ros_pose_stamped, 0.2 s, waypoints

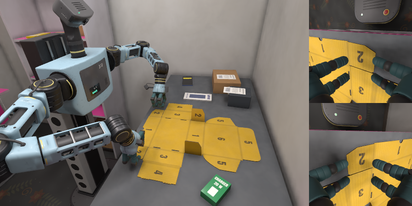R 356 -170 807, -1 47 -88, -1 88 47, 40, tips 19 -28 112, 19 28 113, -19 28 112, -19 -28 113. L 349 164 808, 1 -47 -88, -1 88 -47, 40, tips 19 28 112, 19 -29 113, -19 -29 113, -19 28 112. Base. Camera 622 -659 1342, -29 82 -50, 95 30 -7
right_pose: {position: {x: 0.3561, y: -0.1696, z: 0.8066}, orientation: {x: 0.007, y: -0.970, z: -0.243, w: 0.001}}
right_gripper: {position: 0.0401}
right_thumb: {thumb_x: 0.0186, thumb_y: -0.0283, thumb_z: 0.1125}
right_index: {index_x: 0.0186, index_y: 0.0280, index_z: 0.1130}
right_middle: {middle_x: -0.0186, middle_y: 0.0279, middle_z: 0.1121}
right_ring: {ring_x: -0.0186, ring_y: -0.0283, ring_z: 0.1125}
left_pose: {position: {x: 0.3487, y: 0.1638, z: 0.8081}, orientation: {x: -0.006, y: 0.970, z: -0.241, w: 0.002}}
left_gripper: {position: 0.0401}
left_thumb: {thumb_x: 0.0186, thumb_y: 0.0277, thumb_z: 0.1120}
left_index: {index_x: 0.0186, index_y: -0.0286, index_z: 0.1127}
left_middle: {middle_x: -0.0186, middle_y: -0.0286, middle_z: 0.1129}
left_ring: {ring_x: -0.0186, ring_y: 0.0282, ring_z: 0.1124}
base: {forward: 0.0000, left: 0.0000, turn_left: 0.000}

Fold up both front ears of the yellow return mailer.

right_pose: {position: {x: 0.3550, y: -0.1688, z: 0.7891}, orientation: {x: 0.007, y: -0.970, z: -0.243, w: 0.001}}
right_thumb: {thumb_x: 0.0186, thumb_y: -0.0284, thumb_z: 0.1124}
right_index: {index_x: 0.0186, index_y: 0.0278, index_z: 0.1129}
right_middle: {middle_x: -0.0186, middle_y: 0.0281, middle_z: 0.1126}
right_ring: {ring_x: -0.0186, ring_y: -0.0289, ring_z: 0.1129}
left_pose: {position: {x: 0.3488, y: 0.1626, z: 0.7906}, orientation: {x: -0.006, y: 0.971, z: -0.241, w: 0.003}}
left_gripper: {position: 0.0399}
left_thumb: {thumb_x: 0.0186, thumb_y: 0.0288, thumb_z: 0.1119}
left_index: {index_x: 0.0186, index_y: -0.0284, index_z: 0.1130}
left_middle: {middle_x: -0.0186, middle_y: -0.0286, middle_z: 0.1130}
left_ring: {ring_x: -0.0186, ring_y: 0.0287, ring_z: 0.1127}
base: {forward: 0.0000, left: 0.0001, turn_left: 0.000}
